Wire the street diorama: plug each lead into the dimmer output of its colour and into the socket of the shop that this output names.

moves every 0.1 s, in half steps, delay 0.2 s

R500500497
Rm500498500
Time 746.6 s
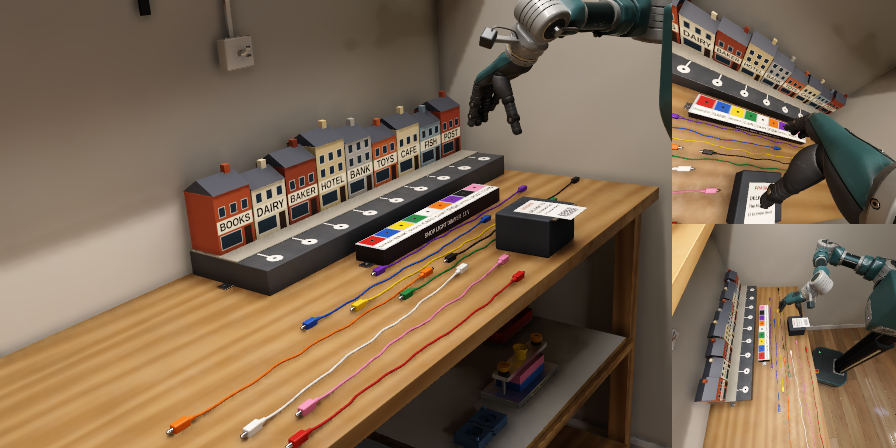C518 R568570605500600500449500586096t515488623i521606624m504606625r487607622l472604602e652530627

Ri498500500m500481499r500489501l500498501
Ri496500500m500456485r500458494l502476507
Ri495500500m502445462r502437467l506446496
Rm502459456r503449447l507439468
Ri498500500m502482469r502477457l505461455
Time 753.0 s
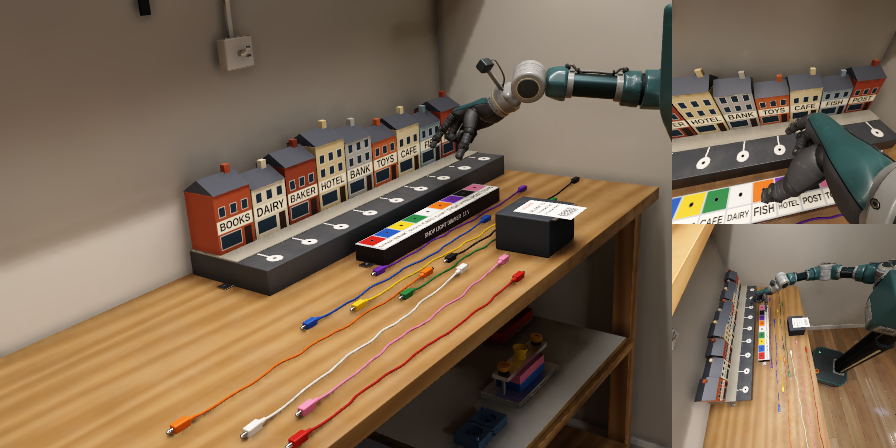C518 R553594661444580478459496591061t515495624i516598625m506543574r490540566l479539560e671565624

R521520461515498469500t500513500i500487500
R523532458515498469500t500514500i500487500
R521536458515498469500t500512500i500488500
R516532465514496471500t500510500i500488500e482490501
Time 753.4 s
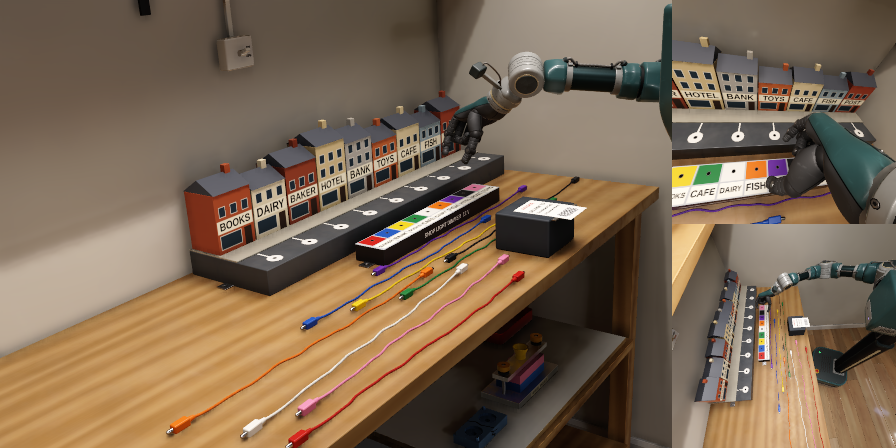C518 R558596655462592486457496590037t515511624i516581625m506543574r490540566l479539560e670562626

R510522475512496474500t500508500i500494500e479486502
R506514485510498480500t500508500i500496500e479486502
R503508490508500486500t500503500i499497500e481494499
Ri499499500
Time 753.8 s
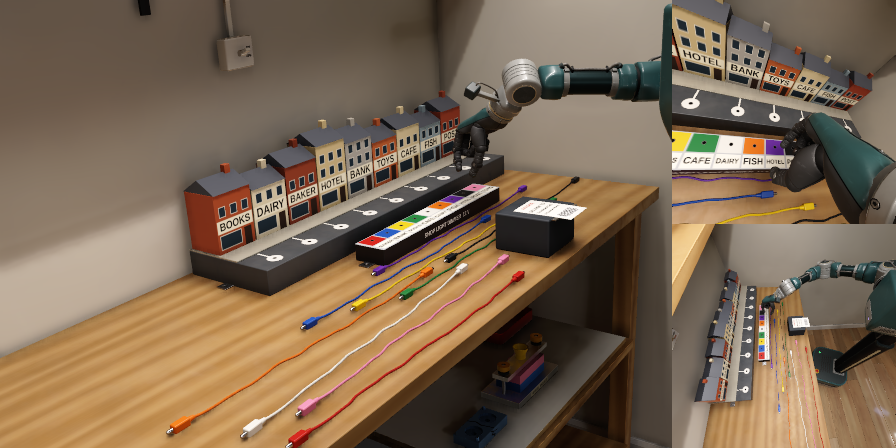C518 R562602649481598494454496589018t515523624i516569625m506543574r490540566l479539560e667560626

R500498497502500497500t501513496i502486496m500500499r500500498l500500499
Rt500502500i500498500m500500501r500500499l500499500
Rt501513497i502488497m500500499r500500499l500500499
Rt500495502i499505502m500500501r500500501l500500501 B500501501
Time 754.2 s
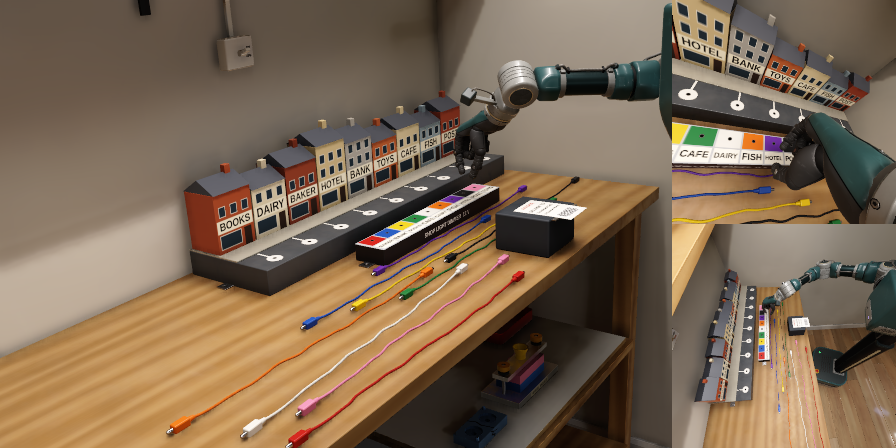C518 R562603649486599497454496589006t516531623i516561624m506543573r490540566l479539559e665559626

Ri499505501 B500506509
Rt499492502 B499515525
B497527543
B495536558
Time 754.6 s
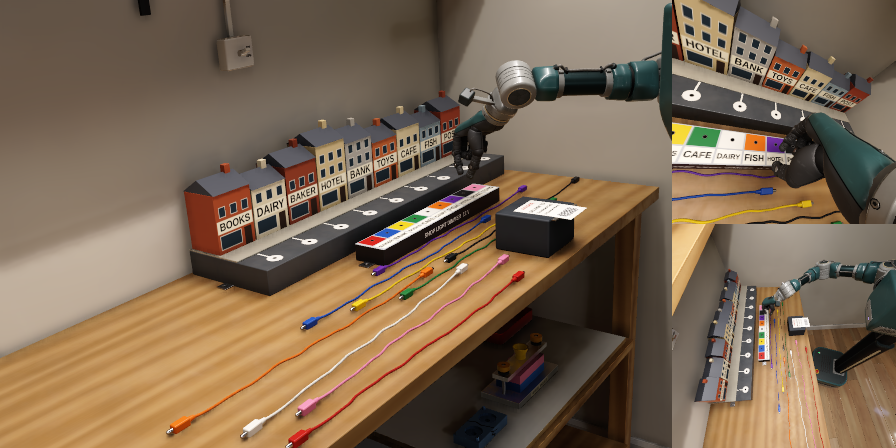C518 R559603647486599497453496588010t516529624i516564625m506543574r490540566l479539560e663559626

B495542566
B495544569
B495542566
B495536558
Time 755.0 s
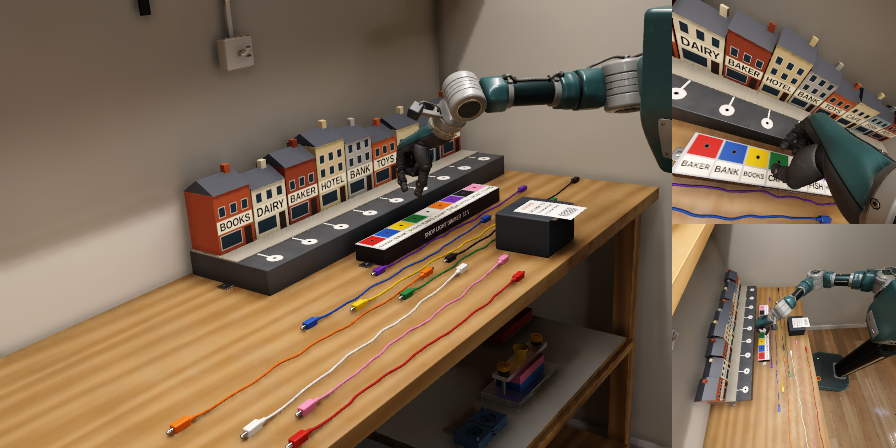C518 R525603620487599495439496579013t515527625i515566625m506543574r490540566l479539560e635559618

B496528546
B498518529
B499507512
hold
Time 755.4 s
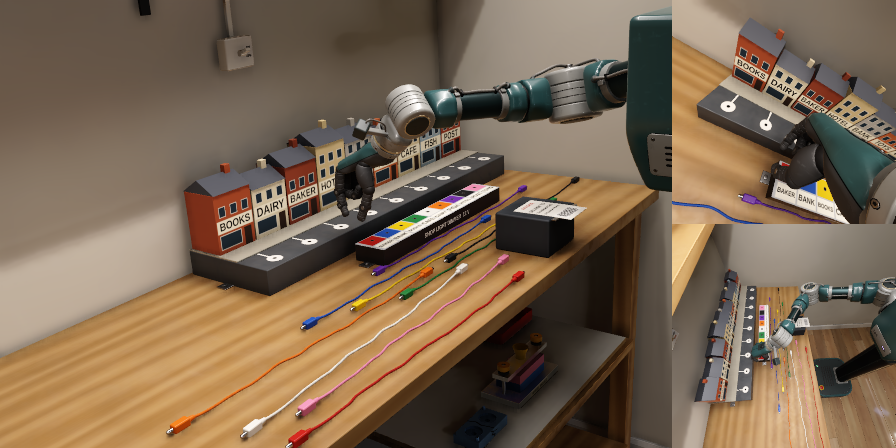C518 R499603589488599493427496568013t515527625i515566625m506543574r490540566l479539560e606559604

hold
hold
hold
hold
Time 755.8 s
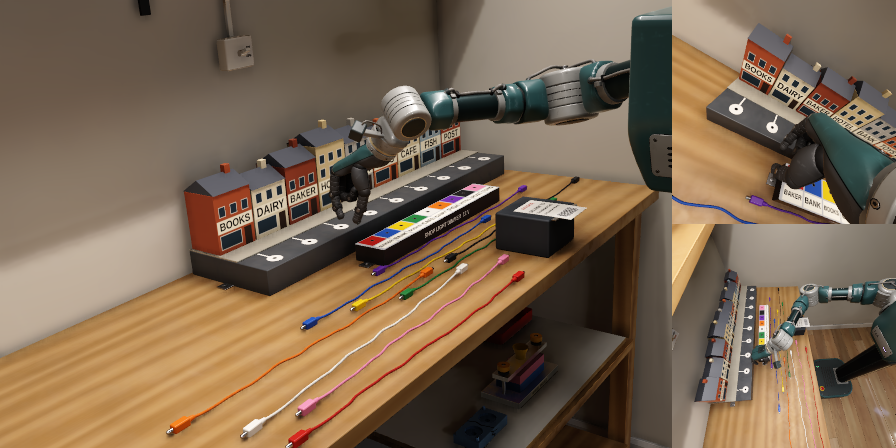C518 R499603589488599493427496568013t515527625i515566625m506543574r490540566l479539560e602559602

hold
hold
hold
R502500497504498495500
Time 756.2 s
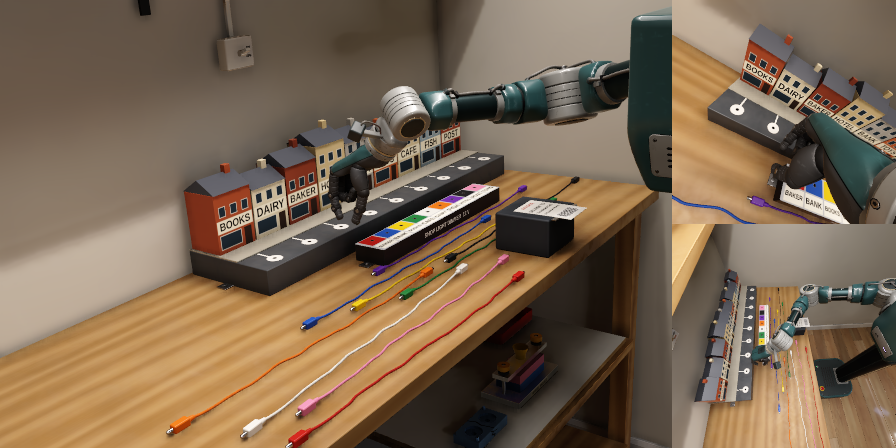C518 R498603588488599493426496568013t515527625i515566625m506543574r490540566l479539560e602559602

R505500494510498490500
R511502485517498483500
R516504477522498479500
R524508470524498478500
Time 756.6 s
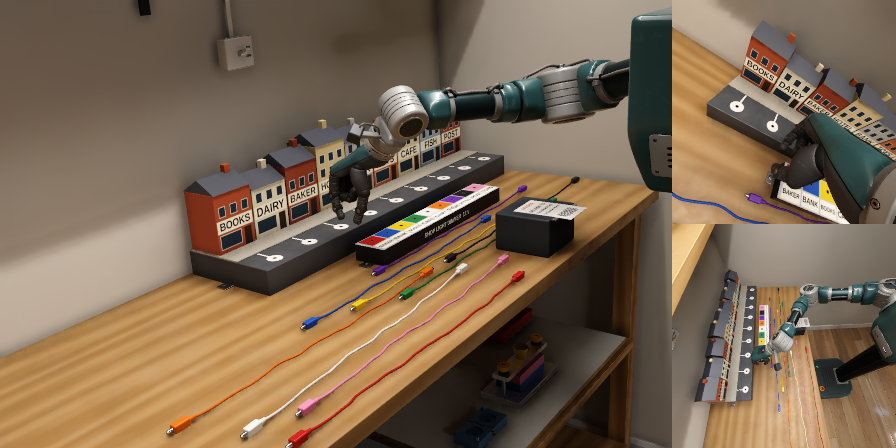C518 R499603588493600497426497567013t515527625i515566625m506543574r490540566l479539560e601559601

R530512465525498476500
R535520466525498476500
R533524467525496476500
R528528476524498478500
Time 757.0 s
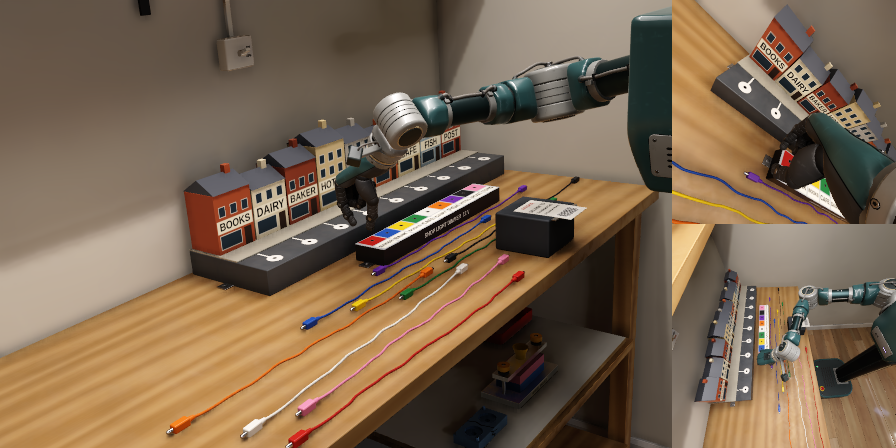C518 R505605583509599514424498565013t515527625i515566625m506543574r490540566l479539560e595557598

R520528482521498481500e472500477
R513526489516498485500e477500481
R508520496511498488500e483500485
R504510498506500492500
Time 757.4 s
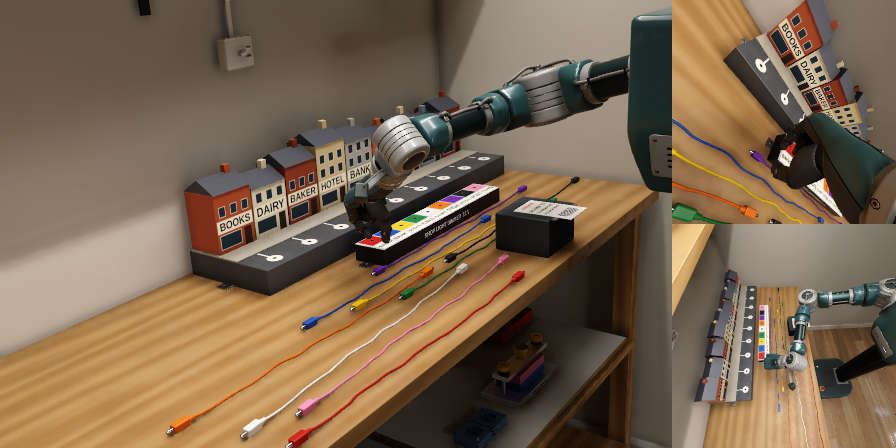C518 R510611579523593529423499564013t515527625i515566625m506543574r490540566l479539560e590557594

hold
R501500496
hold
hold
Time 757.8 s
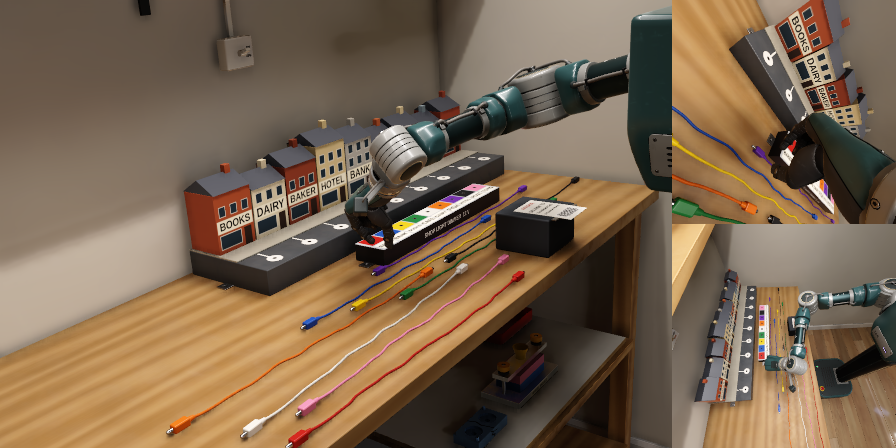C518 R511613579527591533423500563013t515527625i515566625m506543574r490540566l479539560e588557592

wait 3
R500500500
hold
R501500498
hold
hold
R497518500
R495536504502498501500
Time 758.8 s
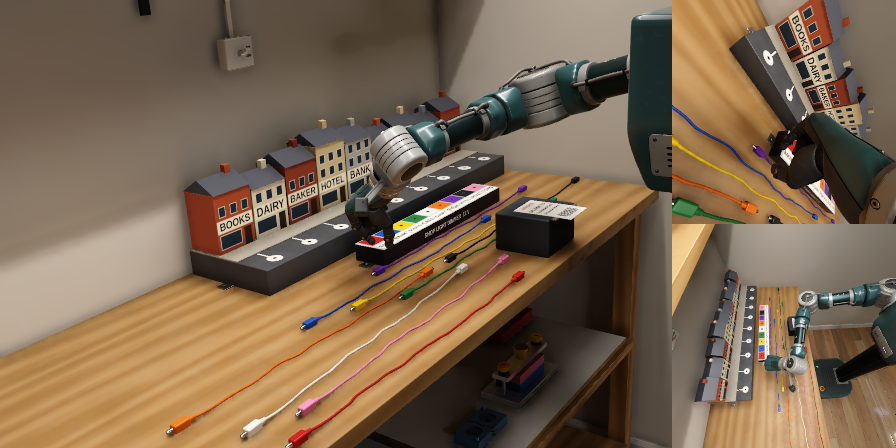C518 R511613579527591532423500563013t515527625i515566625m506543574r490540566l479539560e588557592

R494546505502496501500
R495544506
R499536504
R502530504
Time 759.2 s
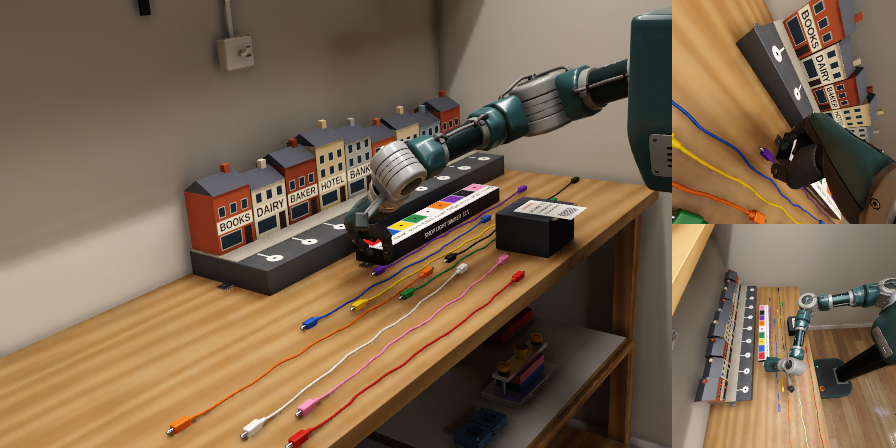C518 R510620581526590533422500562013t515527625i515566625m506543574r490540566l479539560e588560591

R503526502
R505522504
R504514501
hold
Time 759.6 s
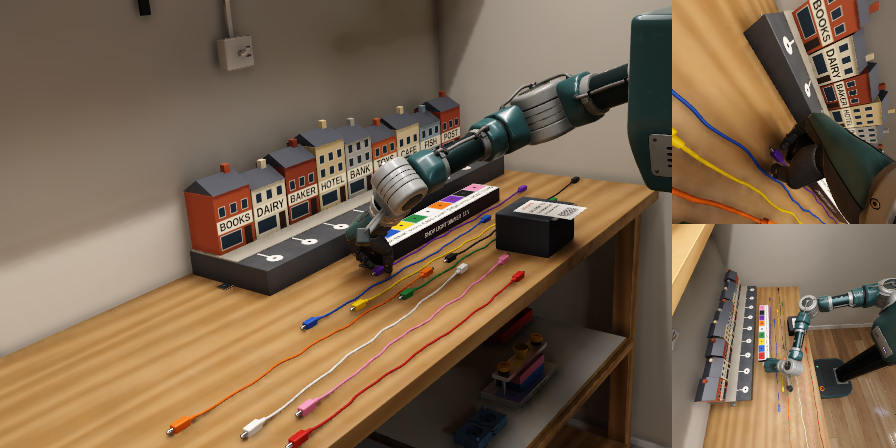C518 R510627582526591534422500562013t515527625i515566625m506543574r490540566l479539560e589563590

Rt501500500
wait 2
R503504500t501506500i500496500
R503502500
Ri500496500
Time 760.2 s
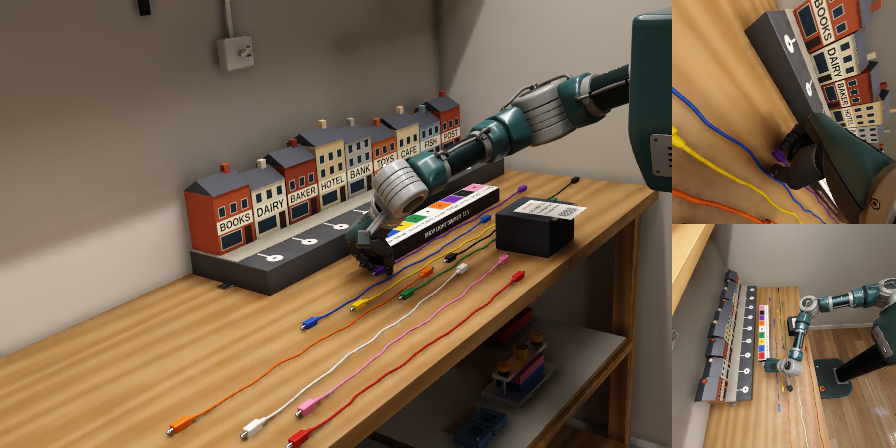C518 R510627582526591534422499562013t514527624i515566625m506543574r490540566l479539560e589564590

Rt501506500i500495500
Rt501506500
Rt501506500i501494500
Rt501506500i501494500
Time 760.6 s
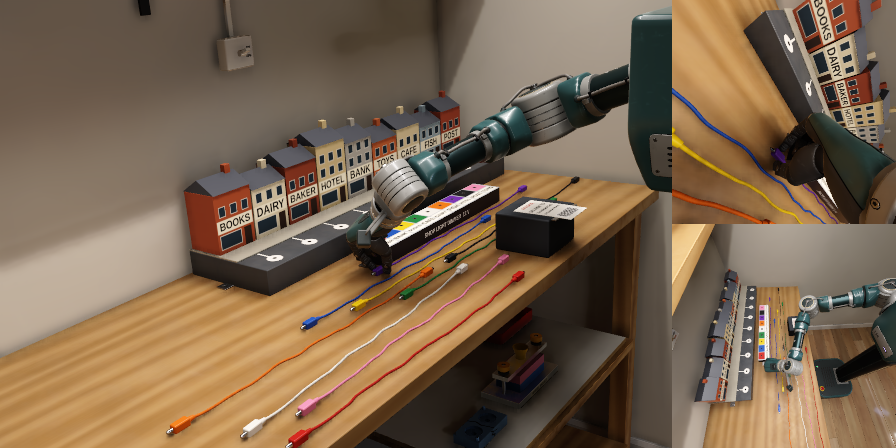C518 R510627582526591534422499562005t514533625i515562626m506543574r490540566l479539560e589564590

Ri501493500
R502504497t501507497i501491497m500500499r500500499l500500499
Rt502519492i503480492m500500497r500500497l500500497
Rt504529486i506471485l501500497
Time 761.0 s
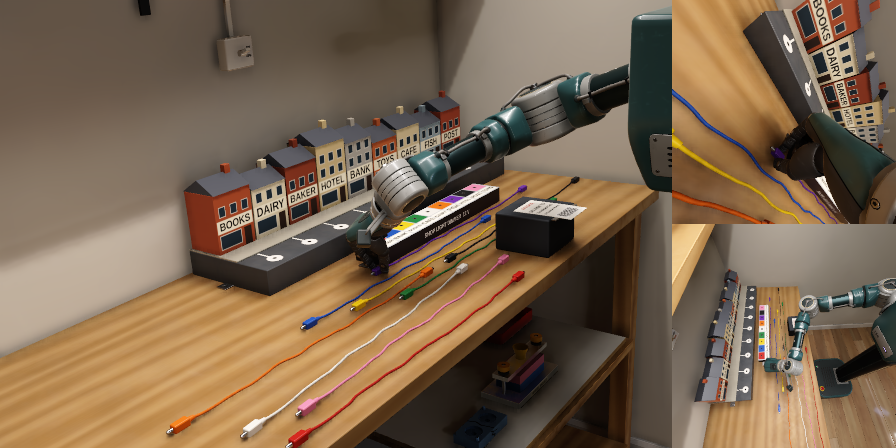C518 R510627582526591534422499562000t514537625i515560627m506543574r490540566l479539560e589564590

Rt504530485i506469484m500500497r500500497
Rt504530486i506468484m500500497r500500497l501501498
Ri506469484m500500497l501501498
Rm500500497r500500497l500500498
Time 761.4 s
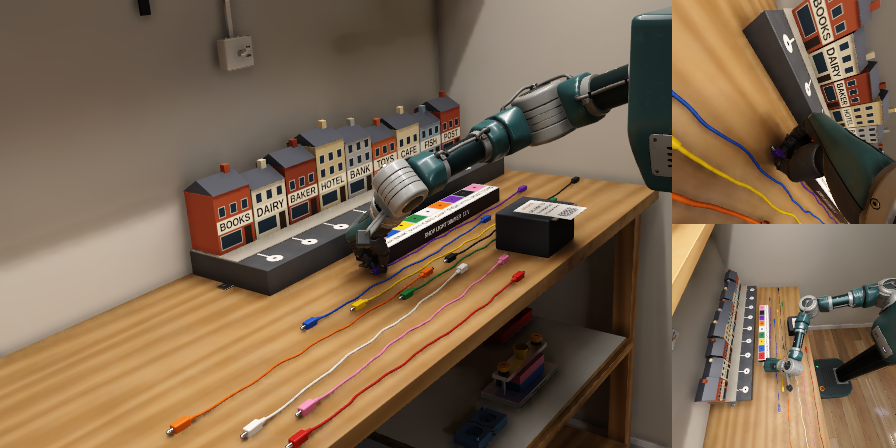C518 R510627583526590534422499562000t515539624i516559626m506544571r490540563l479539557e589564590

Rm500500497r500500497l500500498
hold
Rm500500497r500501497l500501498
hold
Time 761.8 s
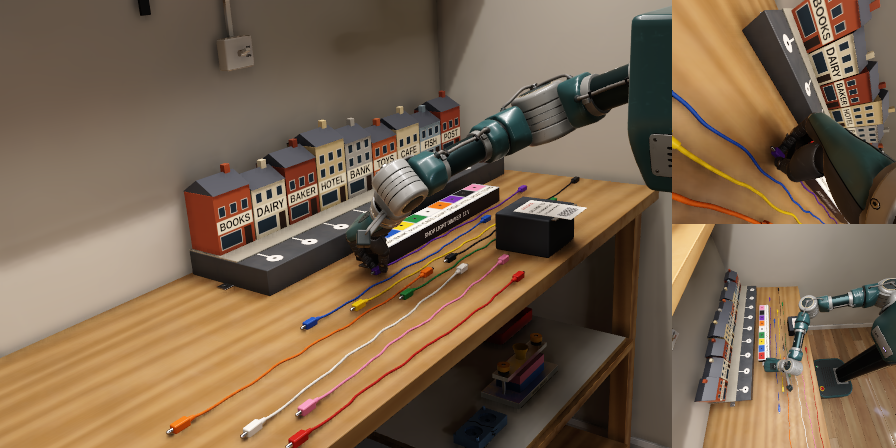C518 R510627583526590534422499562000t514539624i516559626m506544567r490540559l479540554e589564590

R502502494t505530486m500500497l500501498
R499496492498506499500e491494496
R495490489498514499500m500501498r500501499l500501499e482492487
R489488485500524500500t505527488i505472486
R484492481500530500500t504519493i503479492m500501499l500501499
R482498480500536500500t503514495i502484494r499501499
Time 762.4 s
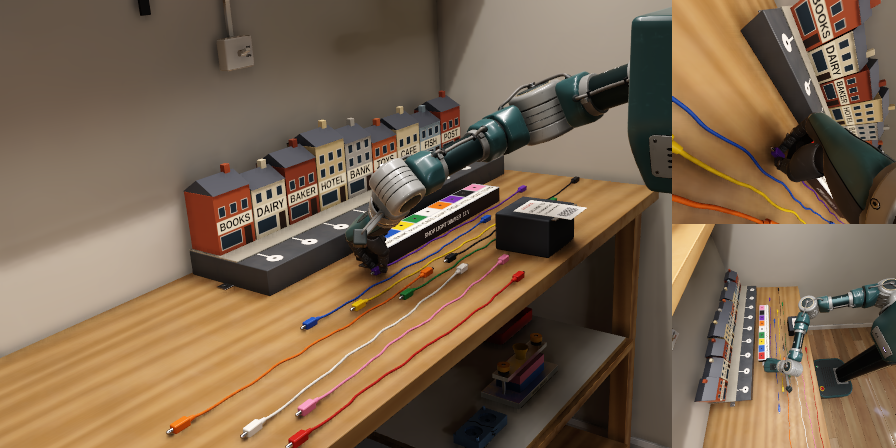C518 R510626582528591532425500566000t514539624i516559626m506544564r490541557l478541551e587563589

R482498480500538500500
R481498479500538500500r500501499
R481498479500538500500r500501500
R484498481503536500500
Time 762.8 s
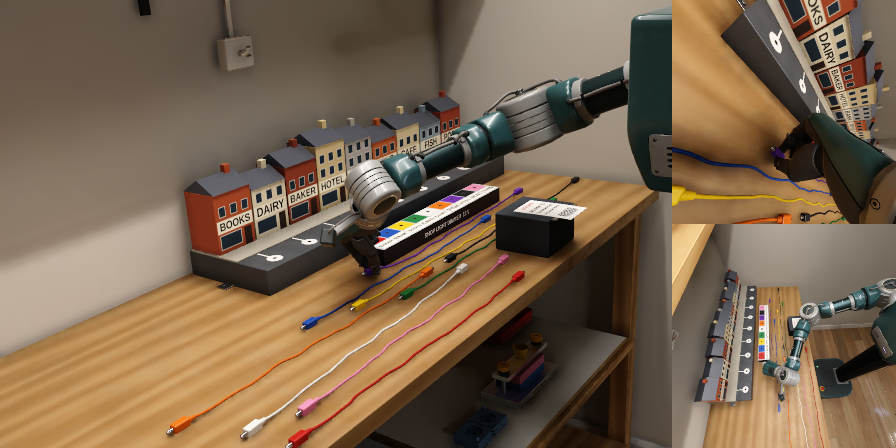C518 R507626578534591524443500582000t515538624i516559626m506545563r490542556l478542551e580565580

R486500482503532500500
R489506487500522500500
R494510491500514500500
R500508497
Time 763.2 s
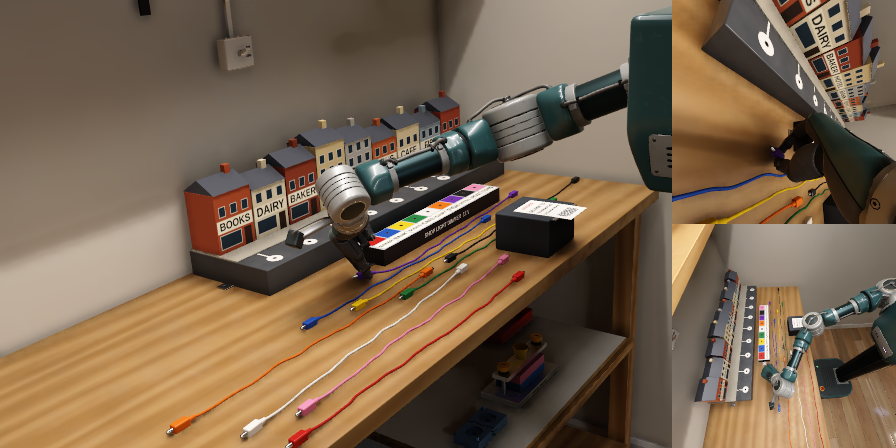C518 R503626574540591515466499594000t515538624i516559626m506545563r490543556l478542550e572565567

R501504498502502501500
hold
hold
Rt502513496i502487496
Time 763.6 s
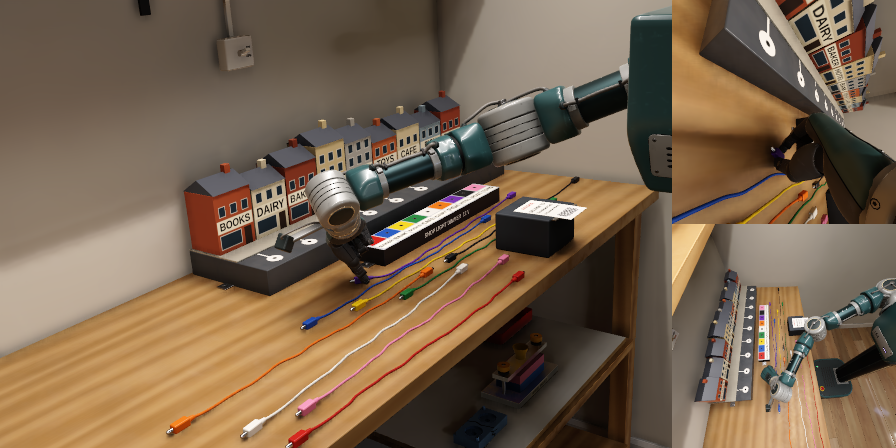C518 R503627573541591513472499596000t515537624i516559626m506545563r490543556l478542550e570565563

Rt501504499i501496499
Rt500499500i500501500
Rt500499500i500502500
Rt500499500
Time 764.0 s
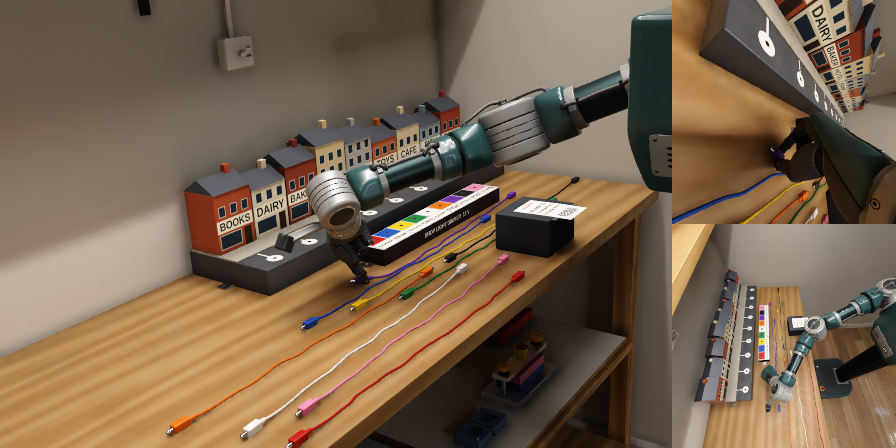C518 R503627573540591513472499596000t514537625i516559626m506545563r490543556l478542550e570565563

Rt500499499i499503500
Rt500494499i499507500m500500502r500499501l500499501
Rt501490499i499511499r500499502l501498503
Rt501492500i499511500m500499507r500498506l501498506
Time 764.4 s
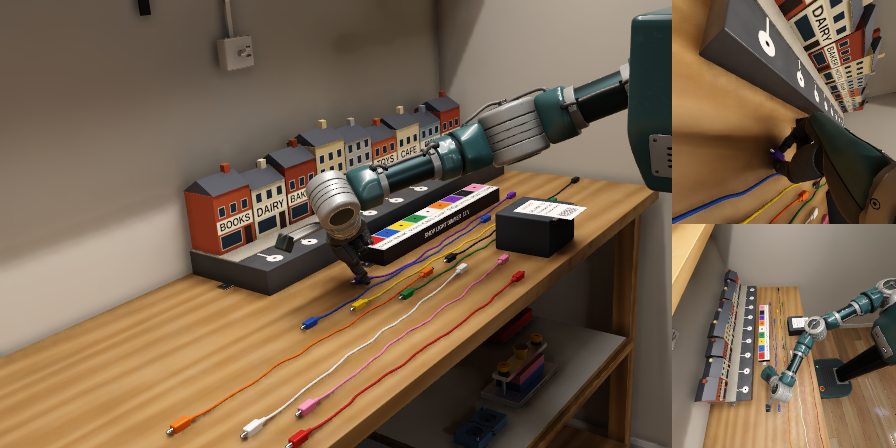C518 R502627573540591513472499596003t514534625i516560626m506545563r490543556l478542550e570565563

Ri500509500m500497506r500499504l500499503
R500496497i500500501m500499507r500499507l501498503
R494478495499500502500t501503500i501497500m500500506l501499504
R487462493498500503500t502515497i502486497m500501502r500500502l501500502
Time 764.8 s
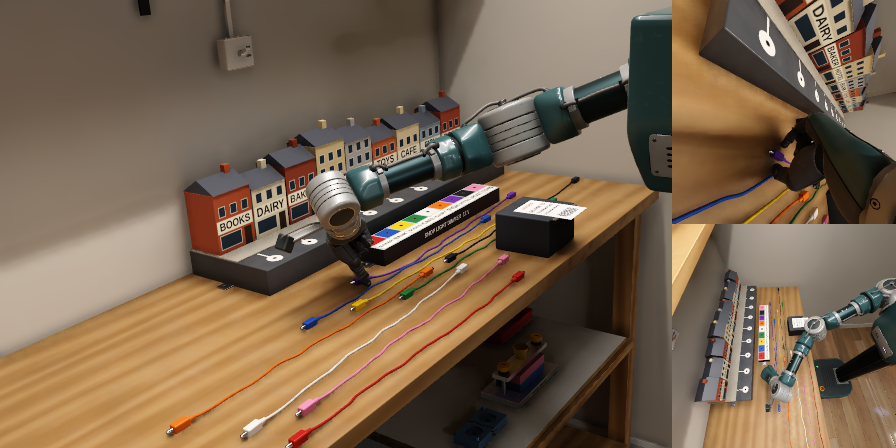C518 R502627573540591513472499596016t514527624i515572625m506543569r490541561l478540555e570565563

R491456496496500512500t502526492i503476492m500500497r500500497l500501499e503478527
R501462498494500523500t499497501i499500501m500500501r500500501l500500502e522482558
R515468503490500530500t499488503l500500502e538486580
R522474504488498533500m500500502r500500502e549496582
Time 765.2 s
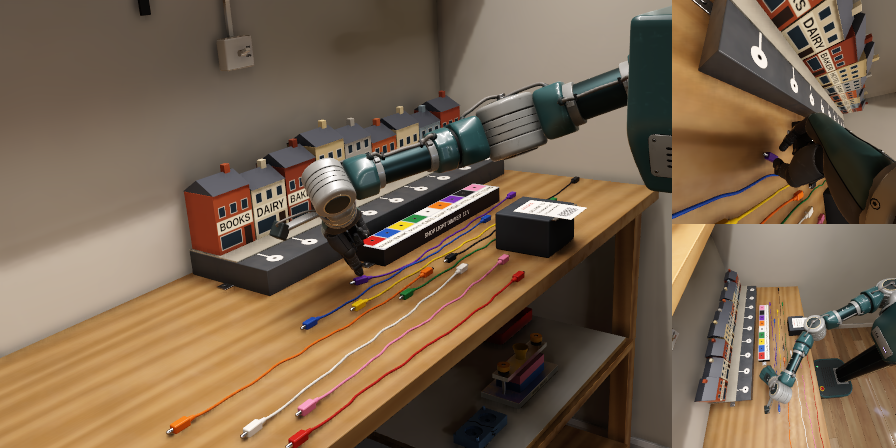C518 R500621572537592511472500596000t516539621i517558622m507543572r490541564l479540557e569562565

R526482502487498535500m500500501r500500501l500500501e555508574
R527486500487500535500
R529490501489500536500
R529492501489500536500
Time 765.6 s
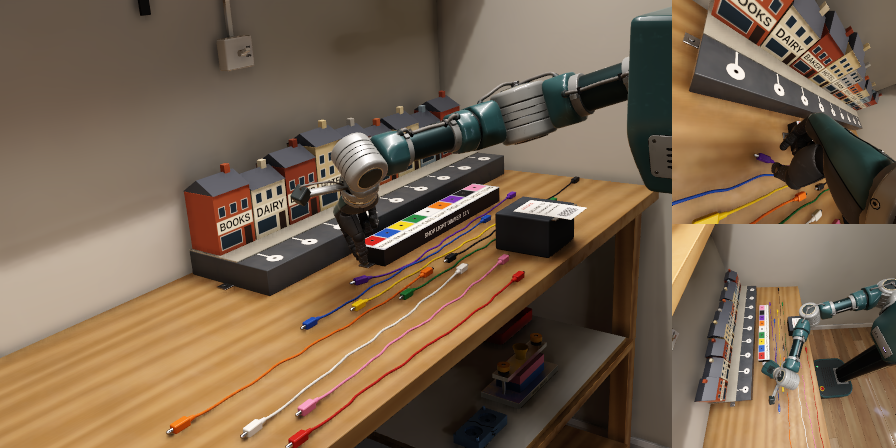C518 R503616572514599504471500596012t515528624i515566626m507543574r490541566l478539559e579561581

R530498502488498533500
R529500501488498533500
R530504500488500533500
R527506500489500536500
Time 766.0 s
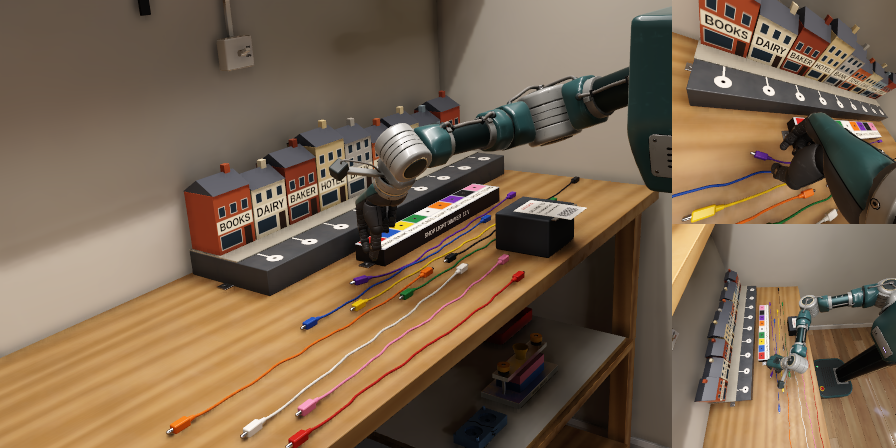C518 R507615573488599496470500596012t515528624i515566626m507543574r490540566l478539560e593566593

R526510502489500536500
R524514500489498536500
R520516497489498536500
R515518496488500533500
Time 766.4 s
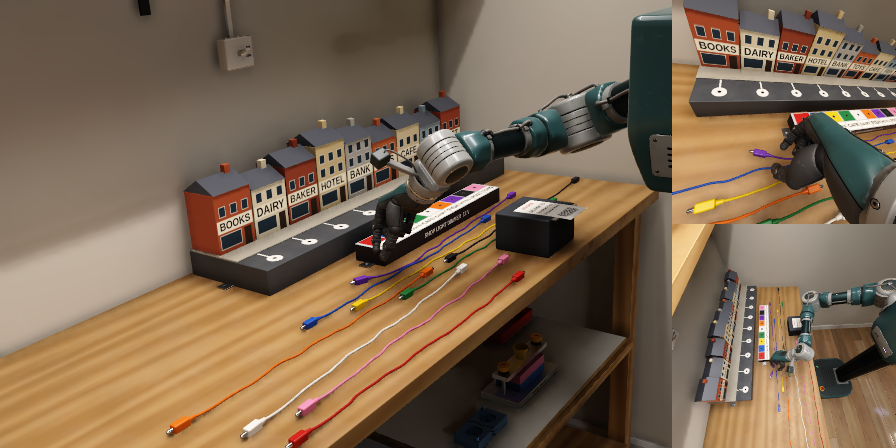C518 R512616573464593489470500595012t515528624i515566626m507543574r490540566l478539560e608572599

R510518497489500532500
R506518499490500530500
R504516498492500524500
R502512497494498518500
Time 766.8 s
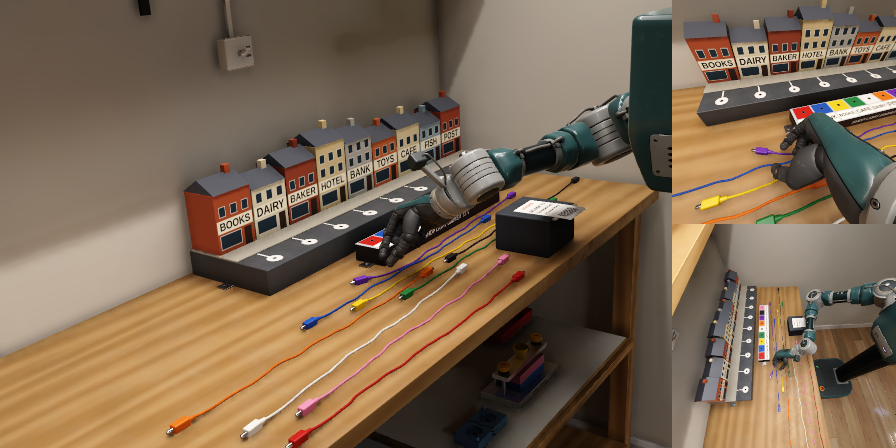C518 R515619573443580481469500595012t515528624i515566626m507543574r490540566l478539560e622579600

R500506497
hold
hold
hold
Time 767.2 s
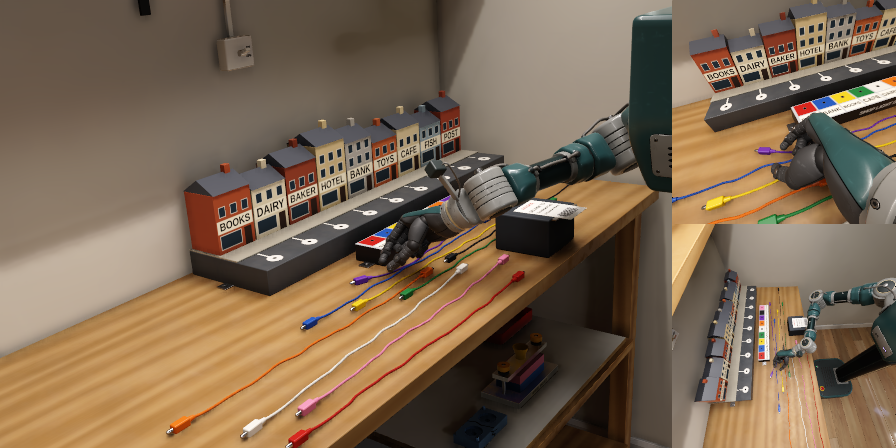C518 R515622573433571478468500595012t515528624i515566626m507543574r490540566l478539560e628582599

hold
R490502500500492500500
R476504505500482500500
R466508510500474500500
R461510509500472500500
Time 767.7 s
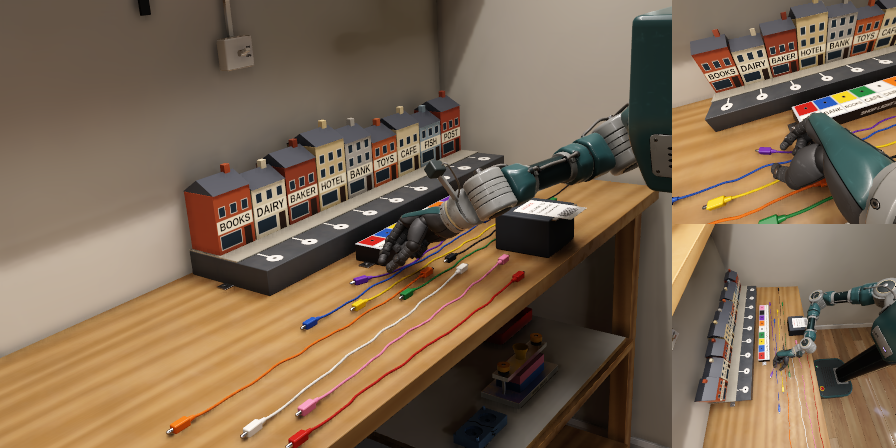C518 R514622573434571476466500594012t515527624i515566626m507543574r490540566l478539560e627582599

R466514505500476500500e483480510
R473516500499482502500e482486504
R481522496
R486522492
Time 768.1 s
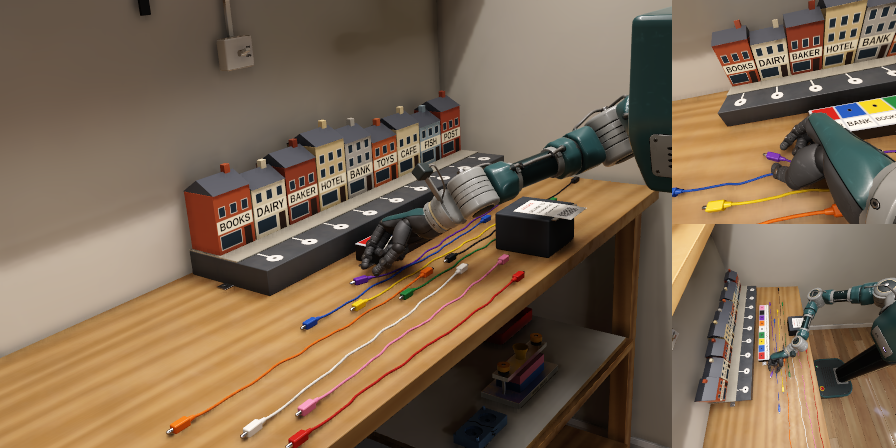C518 R507624575439571465450500587012t515528624i515566626m507543574r490540566l478539560e625578601

R494516491
R498506496
hold
R500504497501500498500
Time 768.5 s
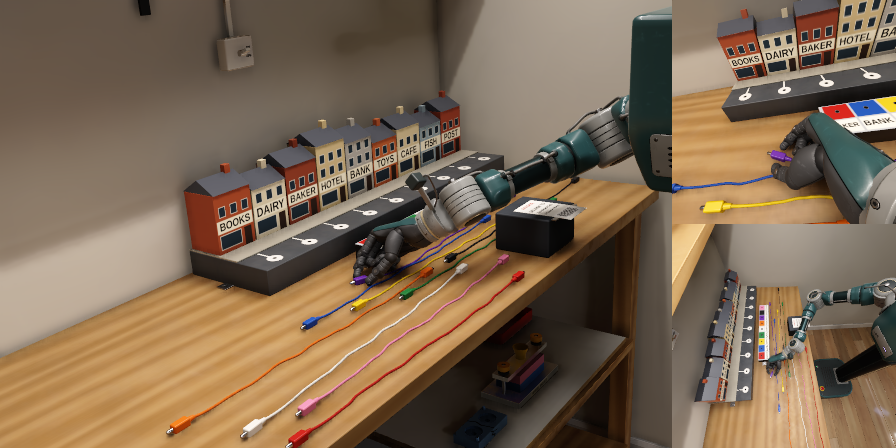C518 R504628574440570462447500585012t515528624i515566626m507543574r490540566l478539560e622579600

hold
Ri500501499
Rt499503500i500497500
R501502498t499505500i500495500
R501500498i500496500
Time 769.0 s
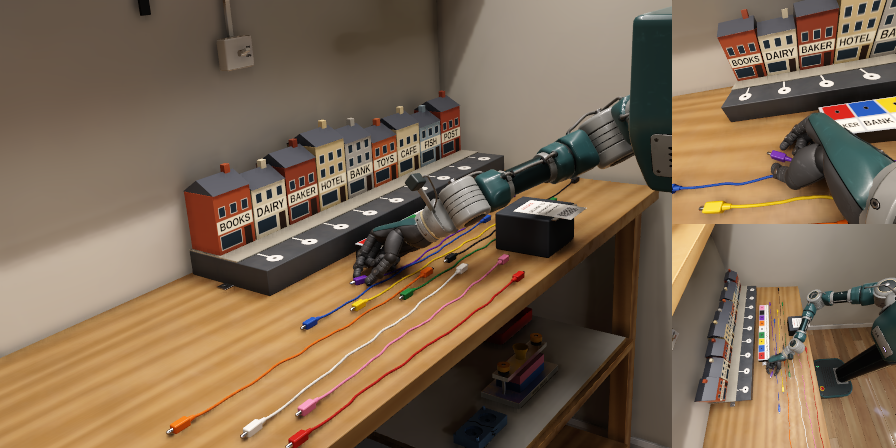C518 R504628574440571462447500585012t516528624i515566625m507543574r490540566l478539560e622579600

Rt499505500i500494500
Rt499505500i500495500
Rt499505500i500495500
Rt500505500i501494500
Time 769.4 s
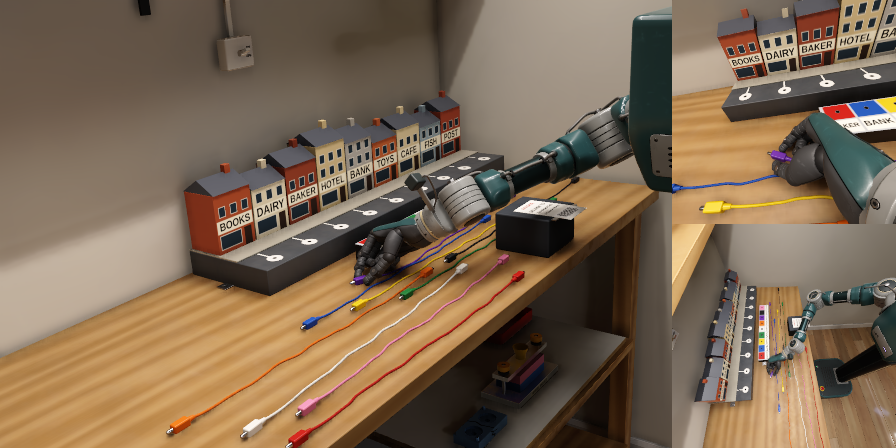C518 R503628574440571462447500585005t516533625i515561626m507543574r490540566l478539560e622579600

Rt500506498i501493498
Rt501517494i503483493m500500498r500500498l501500498
Rt502527487i505473486m500500497r500500497
Rt503531486i506471485m500500497l501500497
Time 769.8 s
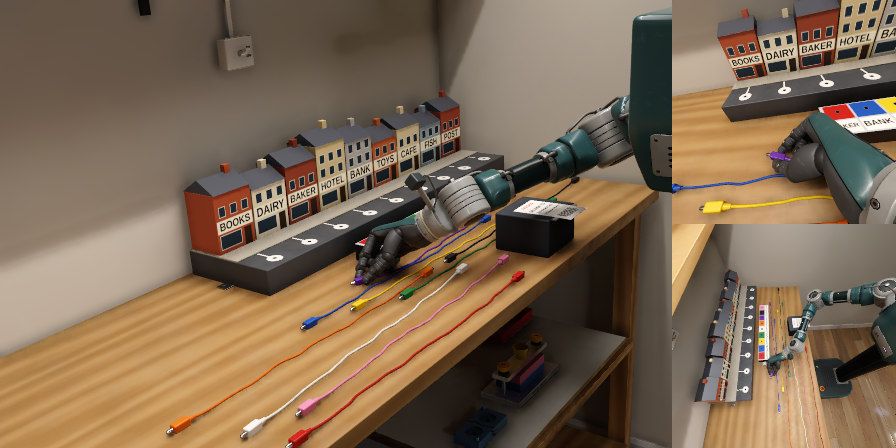C518 R504628574440571462447500585001t516535625i516558626m507543574r490540566l478539560e622579600

R501498498t502526488i505475488m500500497r500500497l501500497
R500484500504498498500t501517494i503483493m500500497r500500497
R499468502510496493500t500513495i502487495m500500497r500500497l500500498
R498462503518492486500m500500497r500500497l500500498
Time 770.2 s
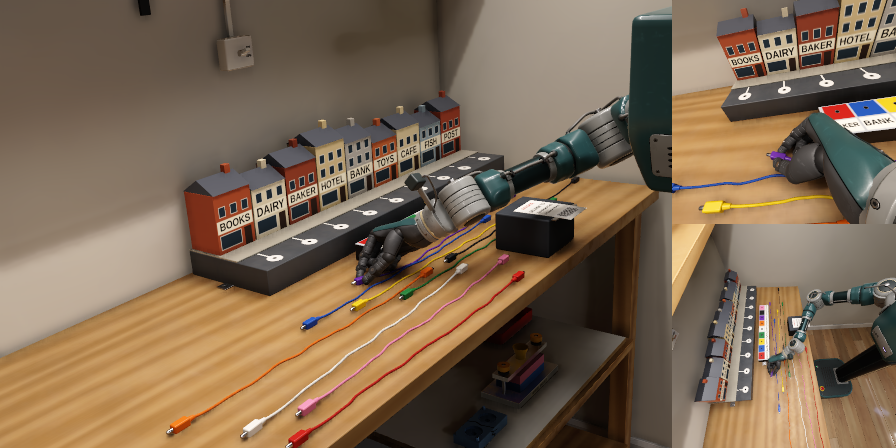C518 R504628574440571462447500585000t516536624i516557625m507543570r490540562l479539556e622579600

R499470509525488479500m500500497l500500498e469444522
R499472519529486477500m500500497r500501497l500501498e468438521
R499472529531486478500e470440518
R499472539529486477500m500500497l500501498
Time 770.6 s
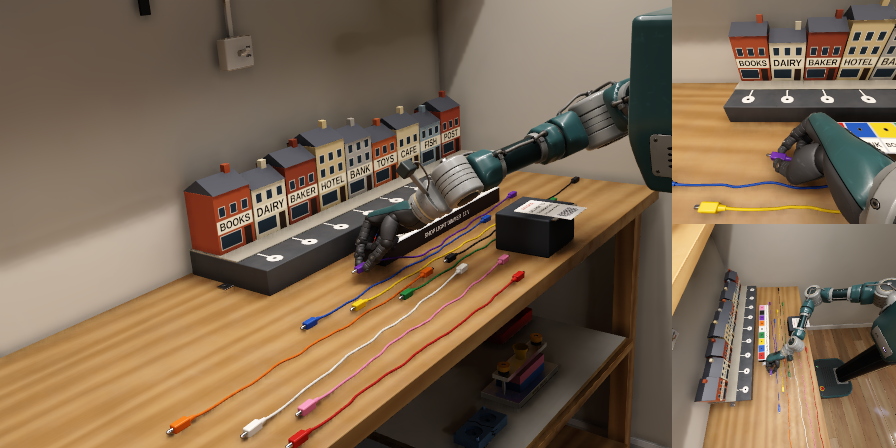C518 R504622576451582469441495581000t515535624i516557625m507544567r490540559l479539554e618571603

R500474544530486475500m500501498r499501498
R501472550530488475500
R500474554530488475500
R499472559529486477500t502514496m500501499r500502499l500501499
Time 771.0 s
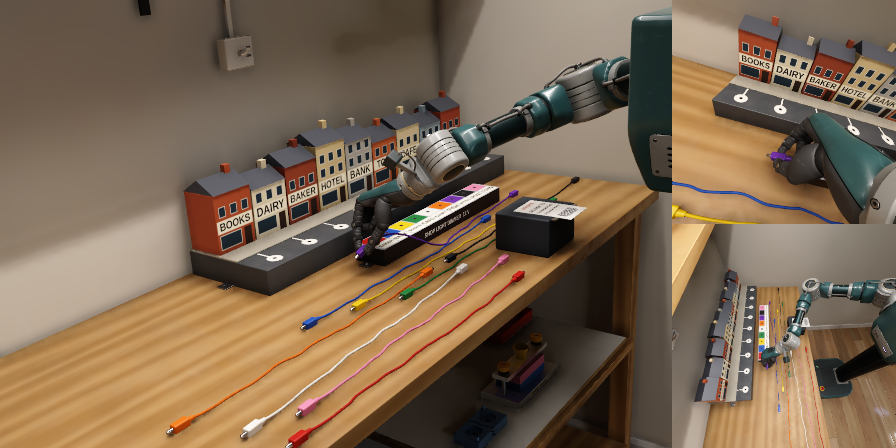C518 R504617586469594484432489573000t515535624i516557625m507544564r490541557l478541551e613559607

R500474562531486478500e482450504
R500476564531486478500
R500478564532488476500
R503480564530488475500
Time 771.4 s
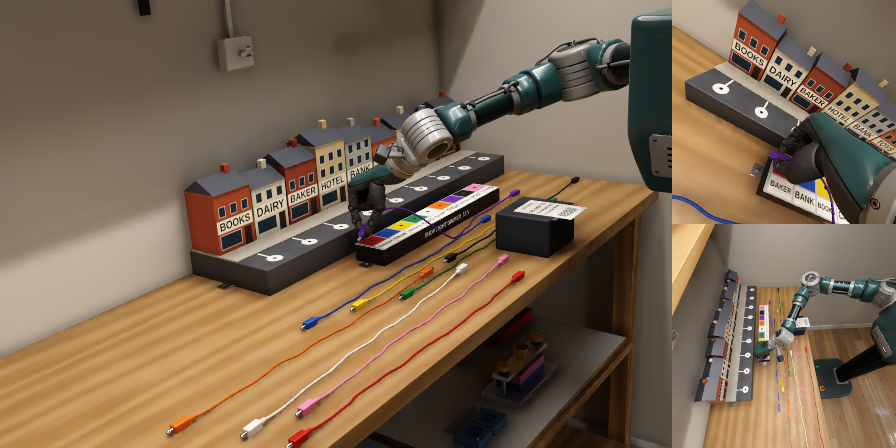C518 R505611599485599503424487563001t516535624i516557625m507545563r490543555l478542550e609549608

R503484564530486475500t502516494i503485494
R503486561529486477500t501514495i502487495
R501488557531486478500t502515494i503485494
R501492553531488478500t502518493i503482492e474478488
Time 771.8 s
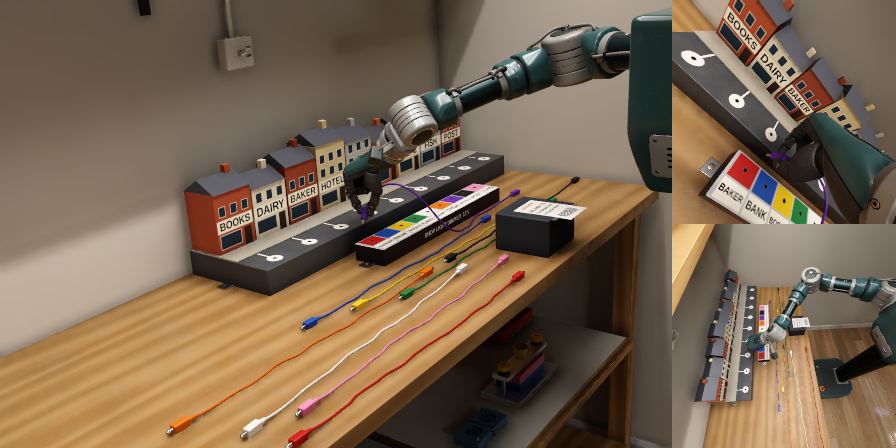C518 R506608614502597523416489553001t516536624i516557625m507545563r490543555l478542550e606542608

R501496550531488478500t502515495i503485494
R501500543529486477500t501513496i502487495
R503506537529486477500t501515495i502485495
R503508527529488477500t501514495i501487495
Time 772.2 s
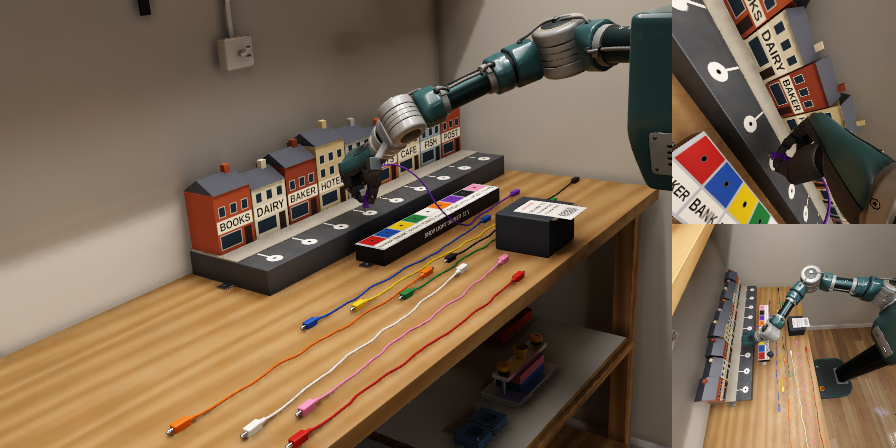C518 R507606626514589544410493543001t516536624i517557625m507545563r490543555l478542550e601537606

R503510520528490478500
R500510510522490484500
R502508504515492489500
R502504501509496494500
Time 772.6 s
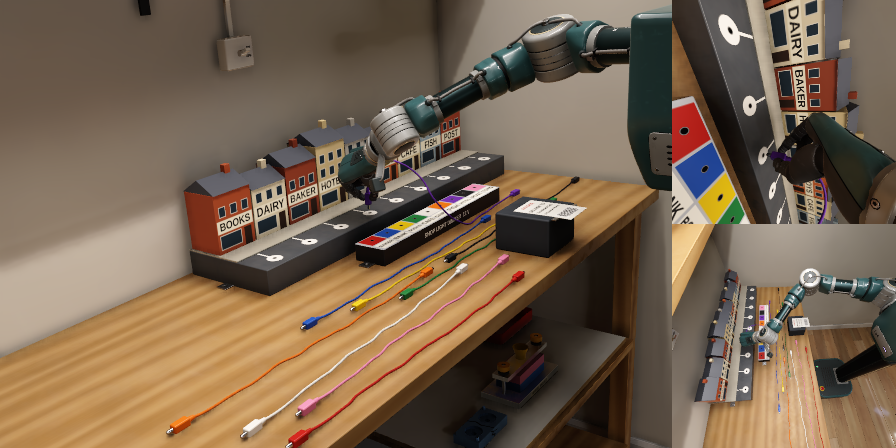C518 R508607633524575562406501535001t516536624i516557625m507545563r490543555l478542550e597537603

hold
hold
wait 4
R502500497504500505500
R505502496507500510500
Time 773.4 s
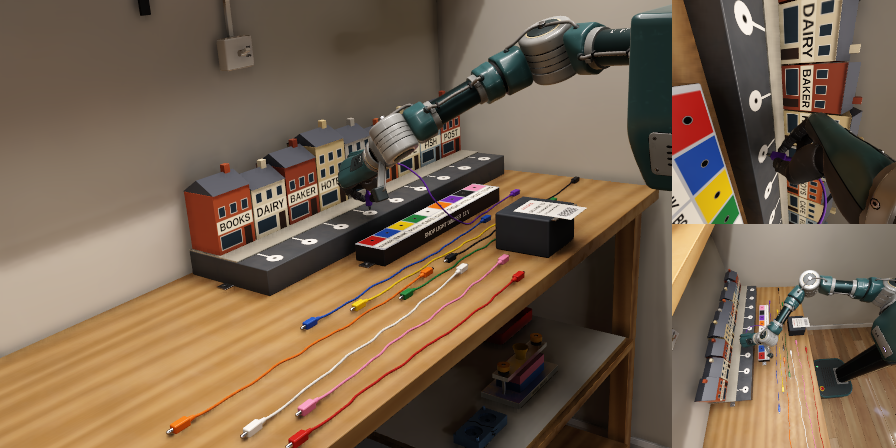C518 R508608634525571566405503532001t516536624i516557625m507545563r490543555l478542550e595538602

R505508496506500509500
R504512498
R504514495e497508498
R505512496e498506499
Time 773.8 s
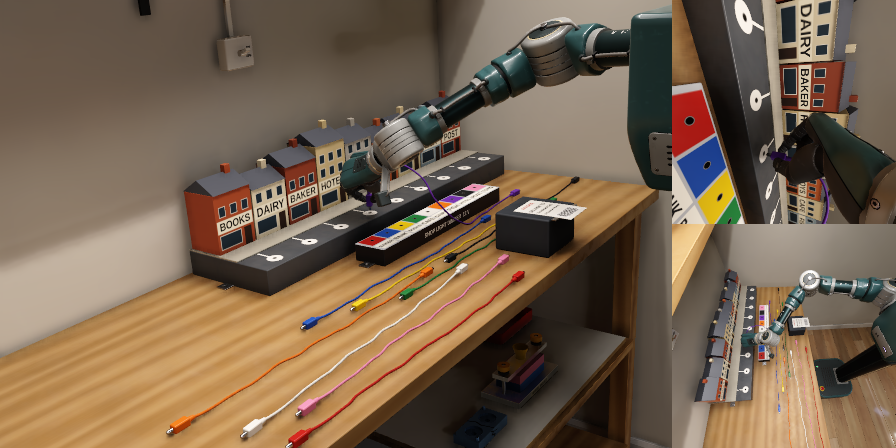C518 R508609634521570569405497532001t516536624i516557625m507545563r490543555l478542550e596539603

R505508496e498504499
Rt502515494i503483493e498504499
Rt503518493i504480491
Rt503521492i505477490
